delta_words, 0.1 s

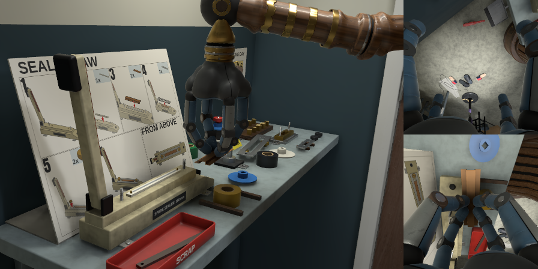R 41 260 856, 1 100 2, 34 1 -94, 14, tips 0 -16 177, 17 2 178, 2 18 177, -17 -2 177. L -305 80 395, 0 100 0, 30 0 95, 195, tips 0 110 179, 110 0 179, 0 -110 179, -110 0 179. Base. Camera 365, 1 26 96, 100 -5 0

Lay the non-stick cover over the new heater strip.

R left 33 up 3 near 33 cw 2 close 14t500503498i495498497m498495497r506502497 L right 0 B500500500
